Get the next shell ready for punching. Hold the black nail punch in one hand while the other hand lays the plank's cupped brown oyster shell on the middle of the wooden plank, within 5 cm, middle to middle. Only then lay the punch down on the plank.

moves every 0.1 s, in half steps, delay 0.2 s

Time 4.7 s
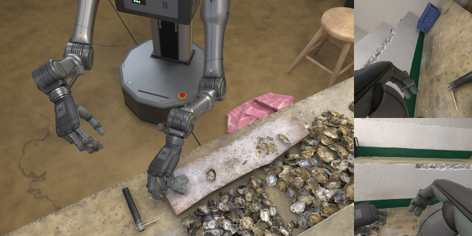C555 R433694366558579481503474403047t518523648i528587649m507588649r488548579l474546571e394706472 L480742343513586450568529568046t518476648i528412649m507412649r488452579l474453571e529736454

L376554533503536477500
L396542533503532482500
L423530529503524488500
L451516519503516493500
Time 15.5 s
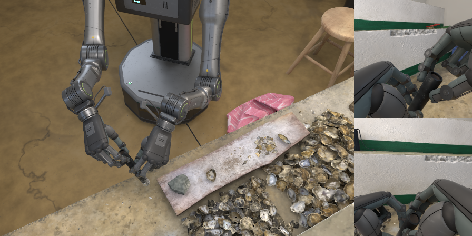C555 R451712360558579481503474403022t518534648i528574649m508575649r488548579l475546571e408709474 L459725357443579477497526596019t517465648i528427649m507428648r488449567l474450560e527737456

Rt501514495i499493497r500500496
Rt501515496i498492498m500492497l501501497
Rt501516495i498491497r500500496l501500497
Ri498490497m500491497
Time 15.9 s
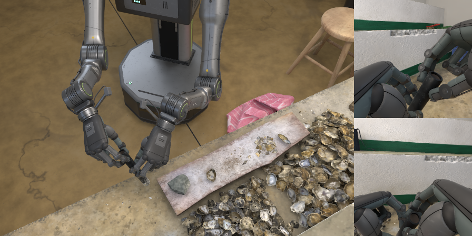C555 R451712360558579481503474403019t518537647i528573649m507574649r488548576l475547568e408709474 L459725357443579477497526596019t518465648i528427649m507428648r488449567l474450560e527737456

Rt501517495r500500497l500500497
Rt501518495r500501497l500500497
hold
Rt501519494i499490497m500490496r500501497l500501497 Lt502480494i498509497m500509496
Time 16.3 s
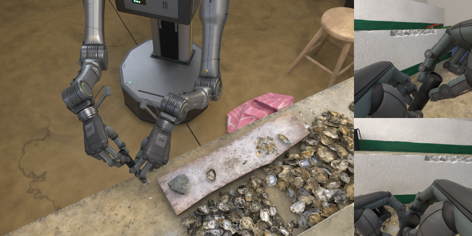C555 R451712360558579481503474403018t518537647i528573649m507573649r488547572l475547565e408709474 L459725357443579477497526596019t518465648i528427649m507428648r488449567l474450560e527737456

Ri498489497r500501497 Lt501493498i499503499m500503498
Rt501520494 Lt500501500i500499500m500499500
Rt501521493i498489496r499501498l500501499
Rt502521493m499489496r499501498 Li500499500m500499500
Rt502522493r499502499l500501499 Lt500500499i500499500m500499500
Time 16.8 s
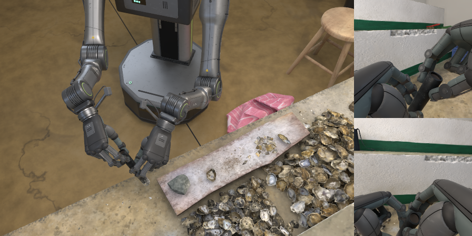C555 R451712360558579481503474403018t518537648i528573649m508573649r489549568l474548562e408709474 L459725357443579477497526596021t518466648i528426649m507428648r488449567l474450560e527737456

Ri498489496m499489495r500502499 Lt500502500i500497500m500497500
Lt500506500i500493500m500491501r500501502l500502502
Rt503523492i498488496m500488495 Lt500507500i500492500m500491501r501504504l500501504
Rt503524492 Lt500504500r500502507l501502507
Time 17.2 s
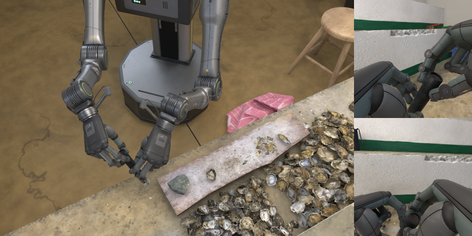C555 R451712360558579481503474403018t518537648i528572649m507573649r488551567l474550561e408709474 L459725357443579477497526596025t517468648i528424649m507426648r488449567l474450560e527737456

Rt503524491 Lr500501505
Lt500499500m501499500r500500503l500500504
L501496503t501500500i500499500m501498500r500500502l500500502
L508486506t500503500i500496500m500495500r500500502l500500502
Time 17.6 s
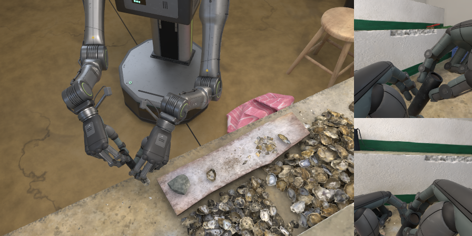C555 R451712360558579481503474403018t518537647i529572649m508573649r488551567l474550560e408709474 L459725357443579477497526596039t517473648i528416649m507417649r488452573l474453567e527737456

L520470510r500500502
L534448516t500503500r500500503l501500501
L545432521l501501501
L544434520r500500502
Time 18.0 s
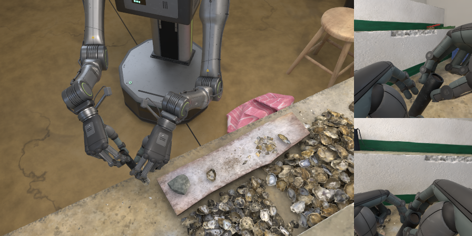C555 R451712360558579481503474403018t518537647i529572649m508573649r488551567l474550560e408709474 L460723357443579477496526596044t518475648i528413649m507413649r488452576l474453569e528737455

L533448516l500501501
L518470509
hold
hold
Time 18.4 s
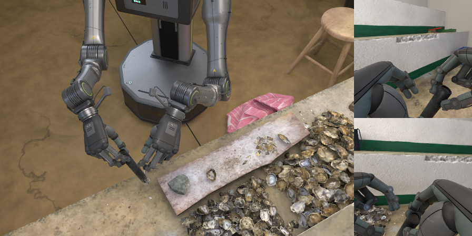C555 R451712360558579481503474403018t518537647i529572649m508573649r488551567l474550560e408709474 L467713360443579476496526596046t518476648i528412649m507412649r488452578l475453570e536733451

hold
hold
Lt500504501i499494501m500505497
Lt500515502i497483502m499521485
Lt500527501i494475501m499535461
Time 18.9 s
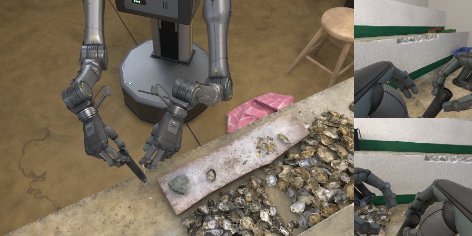C555 R451712360558579481503474403018t518537647i529572649m508573649r488551567l474550560e408709474 L469711361443579477497526596046t518476648i528412649m507412649r488452578l474454571e537733451

Lt501530498i494472498m500528450
Lt500522497i493481497m501514458
Li495490497m501503482
Li497497499m501501493
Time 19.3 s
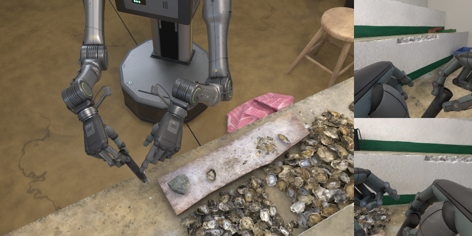C555 R451712360558579481503474403018t518537647i529572649m508573649r488551567l474550560e408709474 L469711361443579477497526596073t518505648i522382650m506448603r488452578l475454571e537733451

Lm500500496
Rt504524492i497487496 Lm500499496
L501498503t500494501i500501500
L507502505498504495500t500490501i500505501
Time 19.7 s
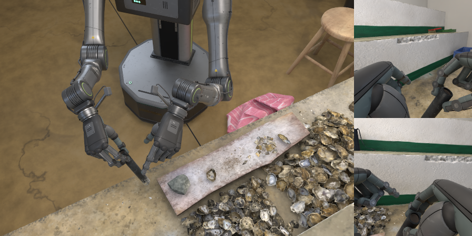C555 R451712360558579481503474403018t518537647i529572649m508573649r488551567l474550560e408709474 L469711361443579477497526596082t517513647i518376648m507449589r488452578l475454571e537733451

L516508509495510491500t500488501i500508501
L530518517489518480500t500489500i500510501
L545526523483526473500t500489500i500510500
L558534528480532466500t500490500i500510500
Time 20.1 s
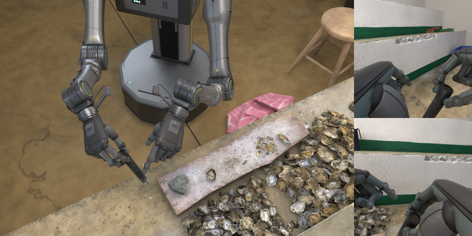C555 R451712360558579481503474403018t519537647i528573649m508573649r488551567l474550560e408709474 L471712362445581477501528596068t518501648i518383649m507448588r488452578l475454571e539733451

L567542532477538460500t500491496i500510500
L571546533474540457500t500490490i500510496
L572548534474542457500t501489484i500511490
L572548536474542457500i501510484
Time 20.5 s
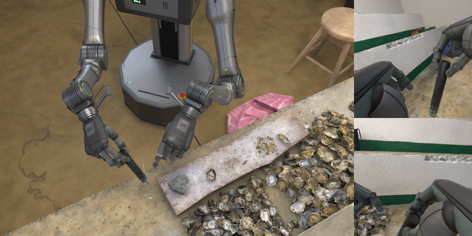C555 R451712360558579481503474403018t519537647i528572649m508573649r488551567l474550560e408709474 L482720366459588476527537589048t518488646i518397649m507448588r488452578l475454571e550735455

L574548537474542457500t501496492i500504492
L574548537474542457500t500499497i500502495
L574548537475542455500t499500499i500501497
L574550537475540455500
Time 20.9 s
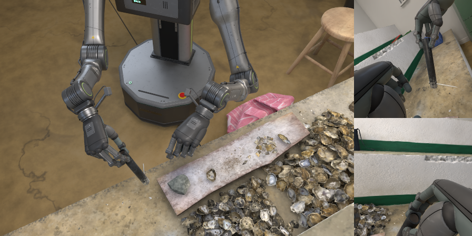C555 R451712360558579481503474403018t519537647i528572649m508573649r488551567l474550560e408709474 L496729372477592469559539571033t519479631i518408635m507448588r488452578l475454571e565735462

L574550537474540457500i500501498
L574550537474542457500
L572550536476542458500t501500500
L568548534478538459500
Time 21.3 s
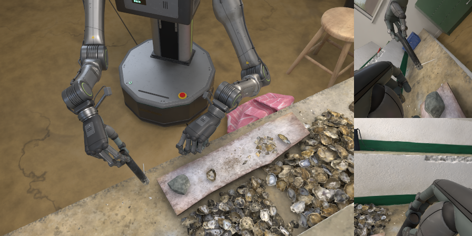C555 R451712360558579481503474403018t519537647i528572649m508573649r488551567l474550560e408709474 L510738378493590457583529547032t518479631i519410632m507448588r488452578l475454571e579735470

L561542530480532464500
L547530523485524472500
L530520517490516483500
L514508508495510491500
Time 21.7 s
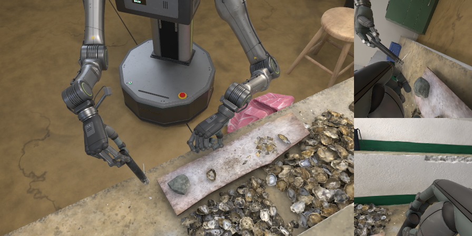C555 R451712360558579481503474403018t519537647i528572649m508573649r488551567l474550560e408709474 L522747383503584445596512524032t519479631i519410632m507448588r488452578l475454571e590734478

L507502505
hold
L499498502
hold
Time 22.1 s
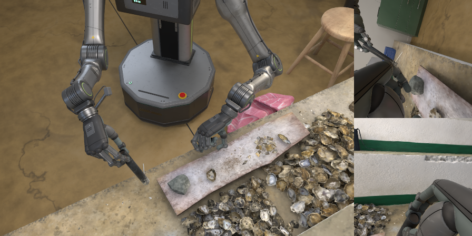C555 R451712360558579481503474403018t519537647i528572649m508573649r488551567l474550560e408709474 L525749384504582443598507517032t519479631i519410632m507448588r488452578l475454571e593733481

L498498499
L500504494500502500500
L502514486500506500500
L505534472500512500500
L506550459500518500500
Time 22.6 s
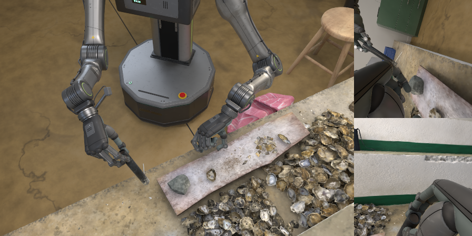C555 R451712360558579481503474403018t519537647i528573649m508573649r488551567l474550560e408709474 L525749384504582443598507517032t519479631i519410632m507448588r488452578l475454571e593733481

R499498502 L509564447500522500500
L508568443498524499500
L507566451498520499500
L504558463498516499500
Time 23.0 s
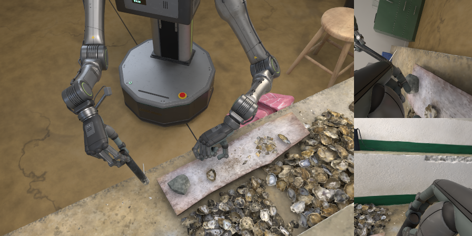C555 R451712360558579481503474403018t519537647i528572649m508573649r488551567l474550560e408709474 L526756378500582443599507509032t519479631i519410632m507448588r488452578l475454571e589734478

L503546477
L500534489
L502522496
L500512500
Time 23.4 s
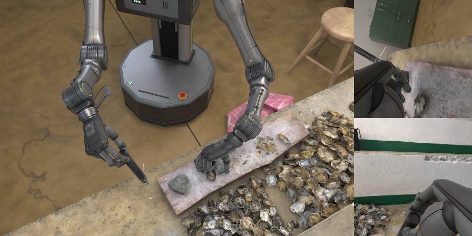C555 R451712360558579481503474403018t519537647i528572649m508573649r488551567l474550560e408709474 L527769369492582443600507496032t519479631i519410632m507448588r488452578l475454571e584735474

L500506500
hold
hold
hold
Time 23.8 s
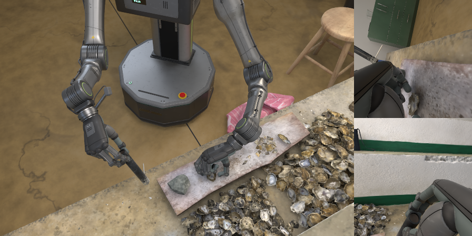C555 R451712360558579481503474403018t519537647i528572649m508573649r488551567l474550560e408709474 L527772369493582443600506496031t518478630i519410632m507448588r488452578l475454571e582736474

Lt501502502
hold
hold
Lt502497498i501503497
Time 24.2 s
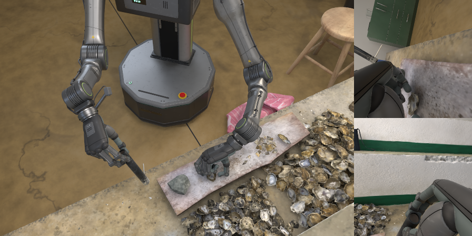C555 R451712360558579481503474403018t519537647i528573649m508573649r488551567l474550560e408709474 L527772369493582443600506497031t518478630i519410632m507448588r488452578l475454571e582736474

Lt502496498i501505497
hold
Lt501497500i500504500
L498498504t502496500i501505500
